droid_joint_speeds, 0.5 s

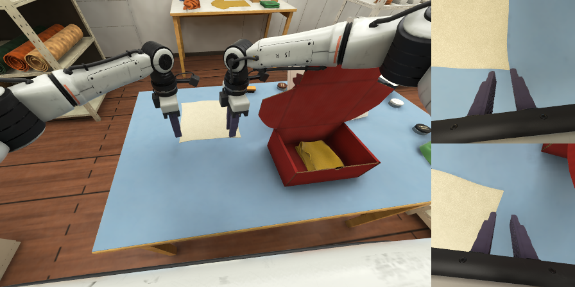R joints 103 17 -117 74 -71 72 -45, 538 -104 61, -1 0 -100, -99 -11 1, 28. L joints 85 16 -87 66 85 -89 -31, 561 95 57, -1 0 -100, -98 -17 1, 29. Torso joints 325. Base. Head -6 52. Camera 145 -7 487, 62 -6 -78, -10 -100 0

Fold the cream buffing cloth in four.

[-0.21, -0.17, 0.00, -0.46, 0.00, -0.02, -0.11, 0.78, -0.09, -0.18, -0.02, -0.26, -0.05, 0.09, -0.34, 0.78, 0.000, 0.000, 0.000, 0.000, 0.00, 0.00]
